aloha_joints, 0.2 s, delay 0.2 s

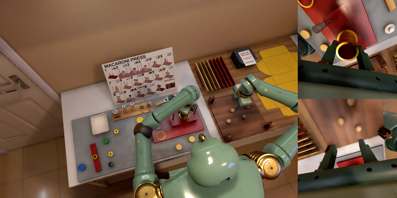R joints 122 71 -102 120 -118 114 -72, 425 -328 184, 0 0 -100, -99 11 0, 52. L joints 83 -4 -60 87 142 -165 -158, 462 -55 164, 0 0 -100, 73 -69 0, 45. Torso joints 254. Base. Camera 75 193 1240, 43 -6 -90, -26 -96 -5
[1.443, -0.069, -1.048, 1.516, 2.476, -2.881, -2.763, 0.41, 2.130, 1.232, -1.781, 2.097, -2.057, 1.989, -1.256, 0.48, 0.254, 0.000, 0.000, 0.000]

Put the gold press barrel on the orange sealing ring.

[1.444, -0.070, -1.050, 1.514, 2.470, -2.874, -2.751, 0.51, 2.130, 1.232, -1.781, 2.097, -2.057, 1.989, -1.256, 0.48, 0.254, 0.000, 0.000, 0.000]
